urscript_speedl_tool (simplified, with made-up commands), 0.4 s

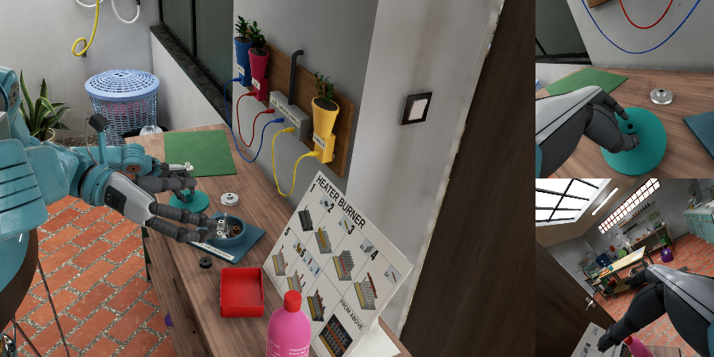R -85 428 586, 90 25 36, 36 3 -93, 96, tips 15 -12 123, 21 106 124, 4 106 125. L -206 848 1203, 47 87 -15, -31 0 -95, 20, tips 15 -22 124, 15 -72 126, 6 -43 73. Base. Camera 877, 3 54 84, 100 -5 0

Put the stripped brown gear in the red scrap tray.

right: speedl(in_tool([0.000, 0.000, 0.000, 0.00, 0.00, 0.00]), a=5)
right: rq_move(0)
right: set_thumb([0.000, 0.000, 0.000])
right: set_index([0.000, 0.000, 0.000])
right: set_middle([0.000, 0.000, 0.000])
left: speedl(in_tool([0.089, 0.010, -0.124, 0.02, -0.24, -0.09]), a=5)
left: rq_move(202)
left: set_thumb([0.000, 0.000, 0.000])
left: set_index([0.000, 0.000, 0.000])
left: set_middle([0.000, 0.000, 0.000])
set_base([0.000, 0.000, 0.000])
